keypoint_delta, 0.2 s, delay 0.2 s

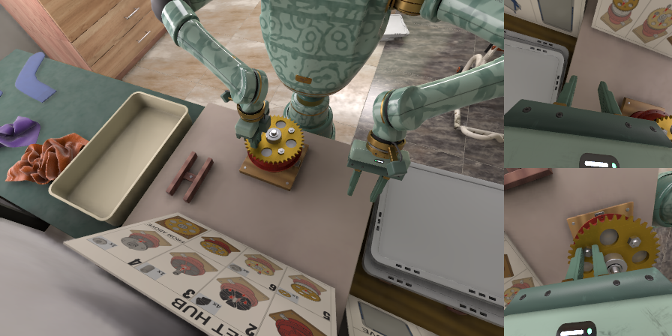R -44 608 432, 0 100 0, 43 0 90, 16. L 210 569 240, -15 90 -41, -94 0 35, 40. Base. Camera 755, -8 87 49, 100 9 0

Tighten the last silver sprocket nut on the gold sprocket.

R500500499512500482489500519 L500500500 B500500500
